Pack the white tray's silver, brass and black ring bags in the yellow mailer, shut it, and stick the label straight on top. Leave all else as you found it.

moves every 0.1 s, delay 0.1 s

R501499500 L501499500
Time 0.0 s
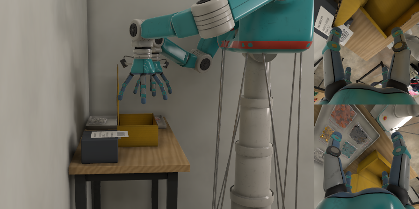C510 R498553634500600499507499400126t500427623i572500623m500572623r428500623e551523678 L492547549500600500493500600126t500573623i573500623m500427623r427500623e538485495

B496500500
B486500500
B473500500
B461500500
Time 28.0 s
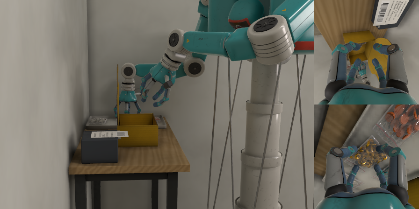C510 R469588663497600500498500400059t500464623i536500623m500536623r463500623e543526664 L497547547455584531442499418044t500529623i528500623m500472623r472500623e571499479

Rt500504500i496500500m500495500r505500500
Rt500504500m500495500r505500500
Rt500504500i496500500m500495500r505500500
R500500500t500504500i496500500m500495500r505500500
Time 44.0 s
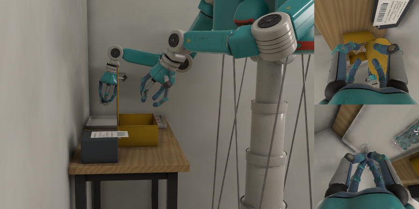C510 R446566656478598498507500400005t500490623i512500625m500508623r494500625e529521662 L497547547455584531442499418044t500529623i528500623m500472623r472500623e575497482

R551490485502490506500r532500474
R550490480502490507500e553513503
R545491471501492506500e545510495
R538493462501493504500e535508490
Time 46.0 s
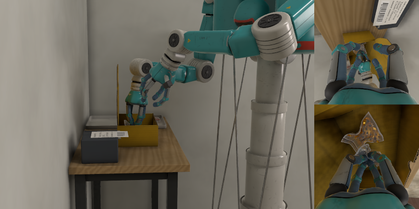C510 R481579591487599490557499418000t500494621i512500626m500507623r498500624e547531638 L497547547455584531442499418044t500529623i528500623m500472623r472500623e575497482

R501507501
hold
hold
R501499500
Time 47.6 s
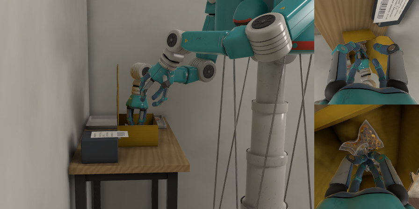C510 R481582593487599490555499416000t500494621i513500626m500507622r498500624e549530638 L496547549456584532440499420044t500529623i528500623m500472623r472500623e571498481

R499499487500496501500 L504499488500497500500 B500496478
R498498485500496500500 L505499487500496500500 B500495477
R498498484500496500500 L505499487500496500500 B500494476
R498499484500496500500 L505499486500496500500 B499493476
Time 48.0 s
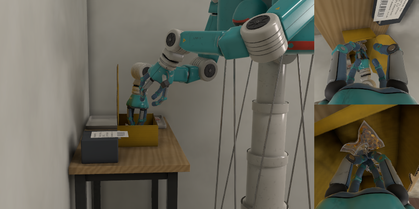C510 R482582594487599490554499416000t500494621i513500626m500506622r498500624e550529638 L496547550456584533439499421044t500529623i528500623m500472623r472500623e567498479

R498499483500495500500 L505499486500495500500 B499492477
R499498482500495500500 L506498485500495500500 B499492475
R498499483500496500500 L505498486500495500500 B499491477
R497499483500496500500 L505499485500495500500 B498490477
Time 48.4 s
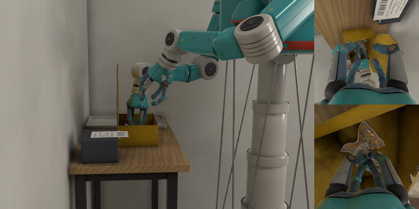C510 R482582595487599490554499416000t500494621i513500626m500507622r498500624e551528637 L496547551456584533439499421044t500529623i528500623m500472623r472500623e563499476

R498499483500495500500 L506499485500496500500 B498489478
R499498483500495500500 L506499485500496501500 B498488478
R499498484500496500500 L505499487500496501500 B498487480
R498499484500496500500 L505499487500496500500 B498486481
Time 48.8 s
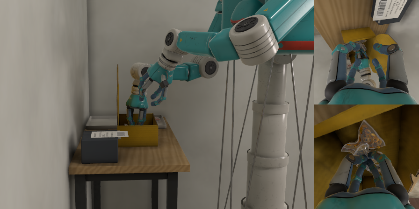C510 R481583594487599491554499416000t500494621i513500626m500507622r498500624e551526636 L496547550456583533439499421044t500529623i528500623m500472623r472500623e560500473

R498499486500496501500 L505498488500496500500 B497485482
R499498487500496501500e497497490 L505498489499496500500 B497484484
R500498488500497500500 L505498490500496500500 B498484483
R499499490500497500500 L504499492500497500500 B498483487
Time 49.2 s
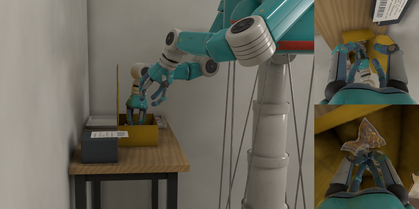C510 R481582594486599491555500416000t500494621i513500625m500507623r498500624e552525634 L496547550456584532440499420044t500529623i528500623m500472623r472500623e557500471

R498499490500497500500 L503500491500497500500 B498482491
R500498490 L504498492 B498482492
R501498493500498500500 L504498494500498500500 B498482495
R500498495 L502499496
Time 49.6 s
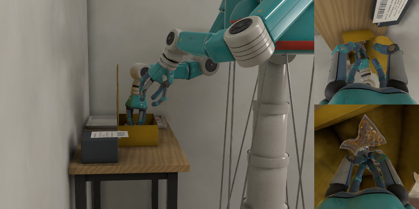C510 R481583593487599491555499417000t500494621i512500625m500507622r498500624e551523633 L496547549455584532441499419044t500529623i528500623m500472623r472500623e556501470

R500499496500499500500 L501499497500499500500
R500499496500499500500i466500475 L501499497500499500500
L502499498
R500498499 L501499499
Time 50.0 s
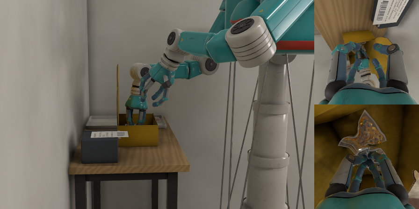C510 R481582591487599490557499417000t500494621i512500625m500506622r498500624e551522632 L497547548455584531442499418044t500529623i528500623m500472623r472500623e557501469

hold
L501498500
L501498500
hold
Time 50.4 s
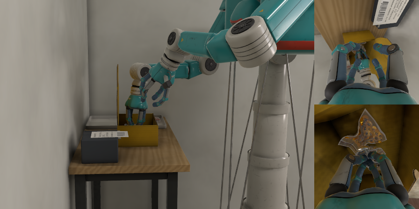C510 R481582591487599490557499418000t500494621i512500625m500506622r498500624e551522632 L497547547455584531442499418044t500529623i528500623m500472623r472500623e557501468

hold
B500500500
R501498500 L501498500
Re500506501 Le498504499
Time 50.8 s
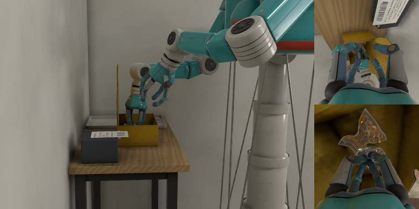C510 R481582591487599490557499418000t500494621i512500625m500506622r498500624e551522632 L497547547455584531442499418044t500529623i528500623m500472623r472500623e557501468

Re500511501 L501498500e497507498
R501498500e500515501 Le496509498
Re500516500 Le495509498
Re500518500 Le495510498
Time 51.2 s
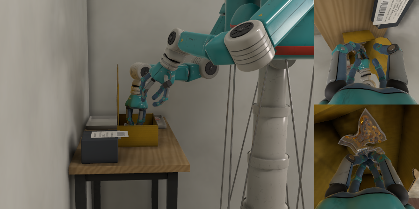C510 R481582591487599490557499418000t500494621i512500625m500506622r498500624e551526632 L497547547455584531442499418044t500529623i528500623m500472623r472500623e556503468

Re499519500 Le494511498
Re498520500 Le494512498
Re498520500 Le494512498
Re497519500 Le494511499
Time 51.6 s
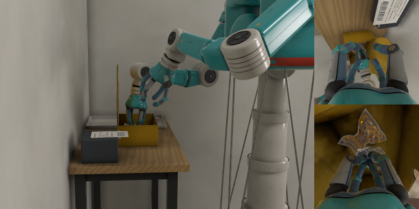C510 R481582591487599490557499417000t500494621i512500625m500506622r498500624e551534632 L497547547455584531442499418044t500529623i528500623m500472623r472500623e554508467

Re497517500 Le494510499
Re497514499 Le495509499
R500499500e498512499 L501499501e496508500
Re498509499 L501500500e497506500
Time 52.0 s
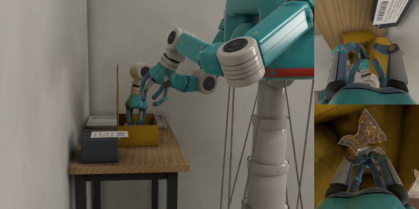C510 R481582591487599490556499417000t500494621i512500625m500506622r498500624e550542632 L497547547455584531442499419044t500529623i528500623m500472623r472500623e551512466

R501500500
R501499500
hold
hold
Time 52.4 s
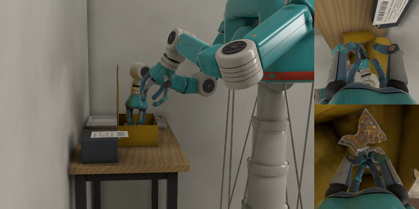C510 R481582591487599490556499417000t500494621i512500625m500506622r498500624e549544632 L497547547455584531442499419044t500529623i528500623m500472623r472500623e550514466

hold
hold
hold
hold
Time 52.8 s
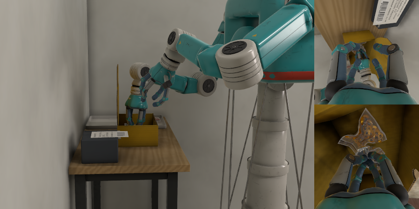C510 R481582591487599490557499417000t500494621i512500625m500506622r498500624e549544632 L497547547455584531442499419044t500529623i528500623m500472623r472500623e550514466

L497494504501500500500
R501497500t500510493i472500480m500480485r522500482 L493489508503500500500
Rt500495499i492500492m500498496r499500496 L488482514505499499500
R500496500t500485501i511500497m500517500r479500499 L483478518506499499500
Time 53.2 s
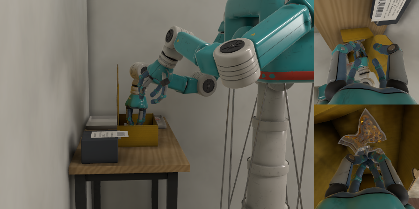C510 R481582591487599490556499417000t500494621i512500625m500506622r498500624e549544632 L495544550455583533442502418044t500529623i528500623m500472623r472500623e549513467

R500495500t500480502i517500498m500522501r476500500 L473480516505500500500
R500492500t500477503i519500499m500524502r476500500 L465485512504500500500
R502487500t500487502i512500501m500514502 L462492506
R503480500499499501500t500495501i505500501m500505501r493500500 L464497501
